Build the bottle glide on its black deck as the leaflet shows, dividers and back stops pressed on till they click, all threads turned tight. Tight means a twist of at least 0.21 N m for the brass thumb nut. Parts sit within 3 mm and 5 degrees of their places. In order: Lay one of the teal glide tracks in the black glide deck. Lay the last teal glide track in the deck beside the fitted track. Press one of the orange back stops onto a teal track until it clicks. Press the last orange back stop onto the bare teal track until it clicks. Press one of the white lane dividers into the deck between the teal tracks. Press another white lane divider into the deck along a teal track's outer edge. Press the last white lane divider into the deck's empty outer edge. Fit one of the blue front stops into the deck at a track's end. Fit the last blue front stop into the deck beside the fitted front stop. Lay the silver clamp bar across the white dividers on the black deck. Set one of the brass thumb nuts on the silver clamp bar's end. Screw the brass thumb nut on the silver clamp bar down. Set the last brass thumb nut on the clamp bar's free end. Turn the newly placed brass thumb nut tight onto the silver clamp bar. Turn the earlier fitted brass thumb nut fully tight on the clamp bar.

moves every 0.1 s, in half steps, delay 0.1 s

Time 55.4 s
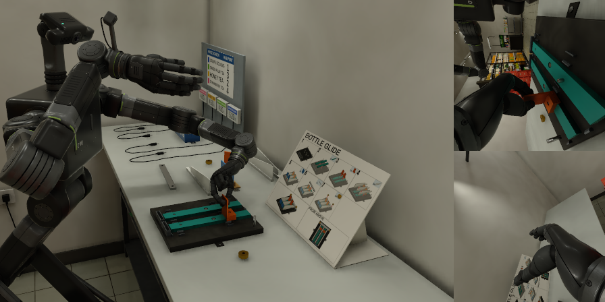C520 R482542508590511543542508410096t515488623i521606624m504606625r487607622l472604602e408586455 L506658564518566427596506528000t513458624i523445625m506445625r490457556l478458551e464616651

L508528509t508459474
L508530509
hold
hold
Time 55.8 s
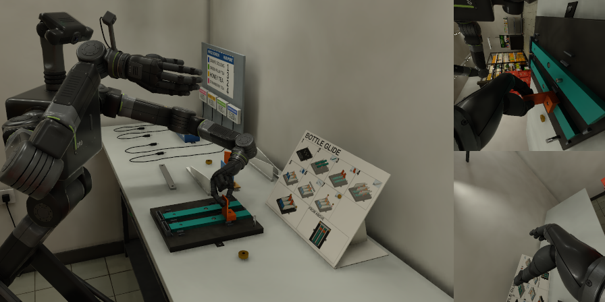C520 R482542508590510543542508410096t515488623i521606624m504606625r487607622l472604602e408586455 L506658564518565426596506528000t513457624i523444625m506445625r490457556l478458551e464616651

L503520505t506470484i498516493m499515492
L500510503t501491497i499505499m500505498
L499504502t500501500i499499500m500499500
L499498502i499498500m499498500
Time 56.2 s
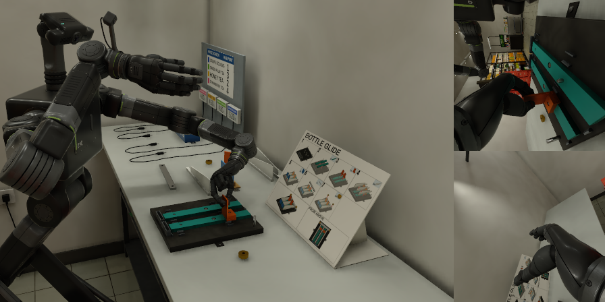C520 R483542508590511543542508410096t515488623i521606624m504606625r487607622l472604602e408586455 L506658564518566427596506528000t513459624i524444626m507444625r490457556l478458551e464616651

L497494500t500501500i500498500m499498500
L497488500t500502500i500498500m500498500
L496472502t500508500i500494500m500494500r500501502l500501501
L497456503500498500500t501511500i500492500m500492500r500502504l500502504
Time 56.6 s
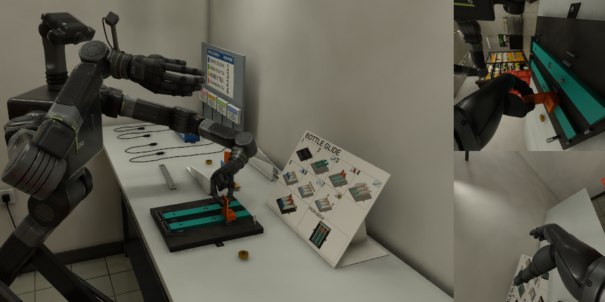C520 R483543508590511543542508410096t515488623i521606624m504606625r487607622l472604602e408586455 L506657564518567428596505529005t513461624i523441626m506441626r490457556l478458551e464616652

L498448506504488501500t502509500i501494500m500495500r500503505l501503504e505468525
L498446512510476503500t502504500i501499500r500501506l501501505
L496446526513464506500r500501504
L494452537512458508500r500500504l500500503
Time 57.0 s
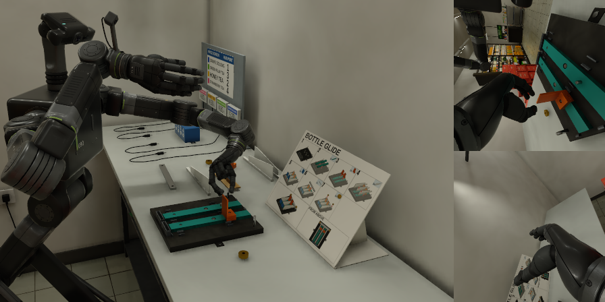C520 R483542508590511543542508410096t515488623i521606624m504606625r487607622l472604602e408586455 L506647566525570433592505540021t515471624i524435626m506435626r490460562l479461556e464610658

L496458551512452510500
L496470557512448513500r500500502l500500502e475454579
L498480561514446515500
L499486562513444516500r500500501
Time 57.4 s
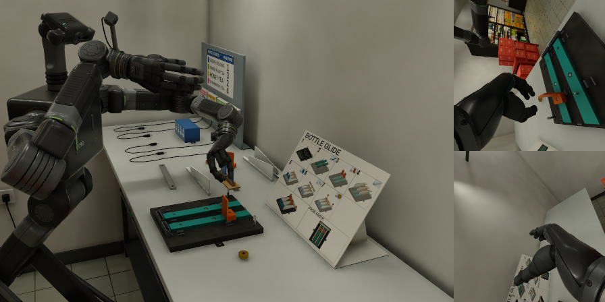C520 R483542508590511543542508410096t515488623i521606624m504606625r487607622l472604602e408586455 L506640577540578452572506569020t515471624i524436626m506435626r490460565l478461559e460602673

L499488562511442518500
L499488562510442519500
L499488562507442522500e471448541
L501488561505442522500e469454539
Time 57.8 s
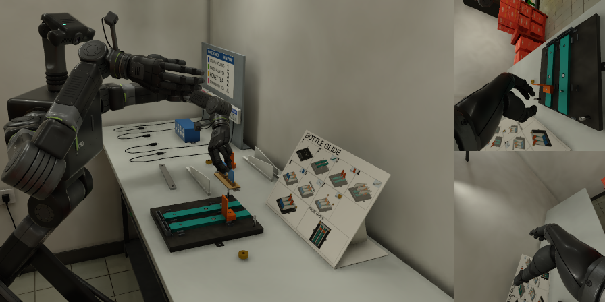C520 R483542508590511543542508410096t515488623i521606624m504606625r487607622l472604602e408586455 L506638592543588479532507594020t515471624i524436626m506435626r490460566l478461559e452590687

L502488559503442521500e470454535
L502492559502442523500
L503486558499442523500
L503490558497440521500
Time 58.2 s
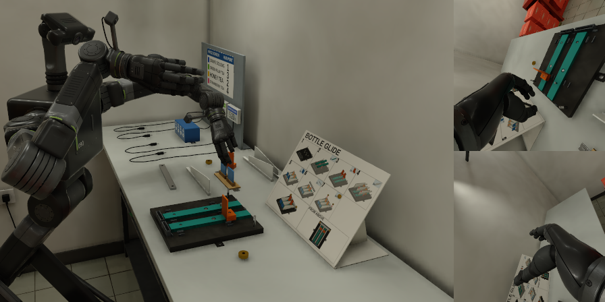C520 R483542508590511543542508410096t515488623i521606624m504606625r487607622l472604602e408586455 L507636603536593494495508600020t515471624i524436626m506435626r490460566l478461559e448584692

L503490558495440522500
L502492559493440520500
L502494559490442521500
L502494559487442518500
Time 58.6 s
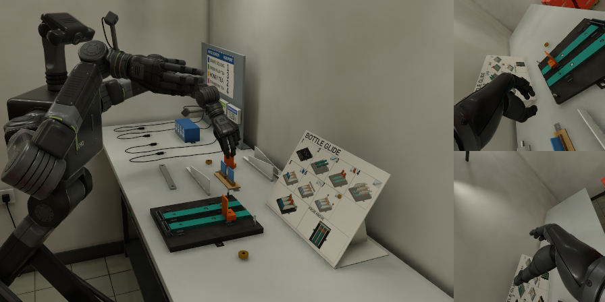C520 R483542508590511543542508410096t515488623i521606624m504606625r487607622l472604602e408586455 L507635616522598503454508588020t515471624i524436626m506435626r490460566l478461559e442580698

L503496561486440517500e468494525
L503498561485440514500
L503500561484442513500
L501500561482442511500
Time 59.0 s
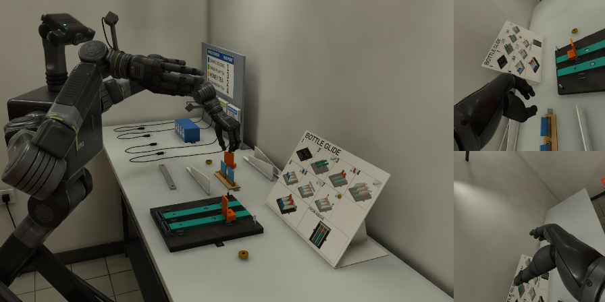C520 R483542508590511543542508410096t515488623i521606624m504606625r487607622l472604602e408586455 L508635628510599499421509560020t515471624i524436626m506435626r490460566l478461559e435579703

L501504561481442510500
L502506562479442509500
L501506564479442506500
L499506562479442503500
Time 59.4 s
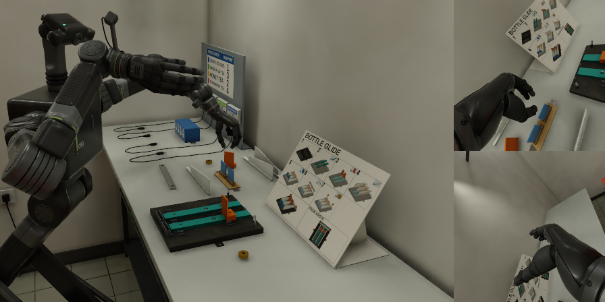C520 R483542509590511543542508410096t515488623i521606624m504606625r487607622l472604602e408586455 L508636641506599488403509522020t515471624i524436626m506435626r490460566l478461559e428583709

L499506562479440500500e465512520
L498508564480440499500
L498506564480442496500
L498508564478442495500
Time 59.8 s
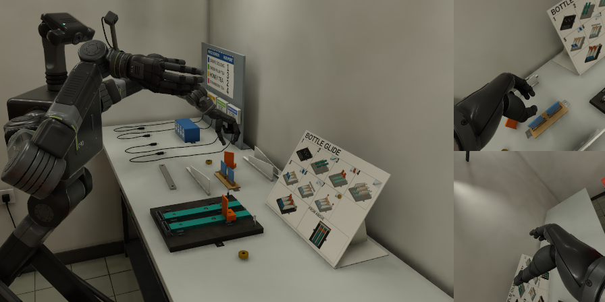C520 R483542509590511543542508410096t515488623i521606624m504606625r487607622l472604602e408586455 L508638654514596477403509478020t515471624i524436626m506435626r490460566l478461559e420586713

L499508565481442492500
L498510567482440490500
L497510568483440489500
L497512568485442487500
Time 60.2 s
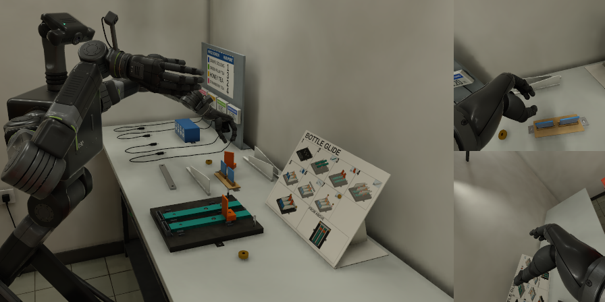C520 R483542509590511543542508410096t515488623i521606624m504606625r487607622l472604602e408586455 L508640668531591473421509439020t515471624i524436626m506435626r490460566l478461559e414590716

L497520566486444485500
L497532558487446484500
L498540543492452485500
L499544526493460486500e529500491
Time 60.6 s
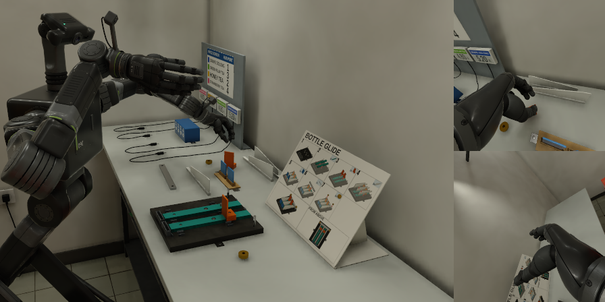C520 R483542509590511543542508410096t515488623i521606624m504606625r487607622l472604602e408586455 L508645681550585480451508413020t515471624i524436626m506435626r490460566l478461559e411592717

L500544513497474492500e528500489
L499536504498488496500e519500493
L497522500
hold
